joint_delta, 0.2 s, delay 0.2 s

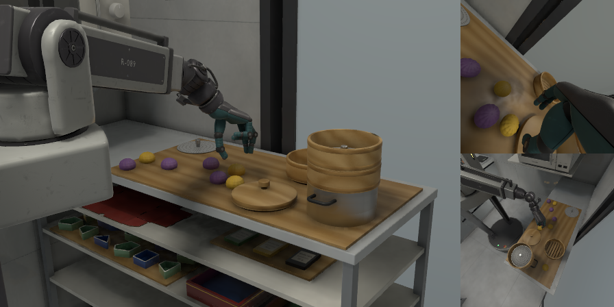R joints -29 75 42 -36 -53 44, 603 208 106, -1 -21 -98, 100 -7 0, 58, tips 15 11 122, 24 84 123, 7 84 123, -8 31 78, -18 32 70. Torso joints 697. Base. Camera -195 -826 523, 57 76 -31, 79 -61 -2

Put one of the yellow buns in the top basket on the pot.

R493468510483517533501t500500500i500501500m500500500r500500499l500500501 B500500500
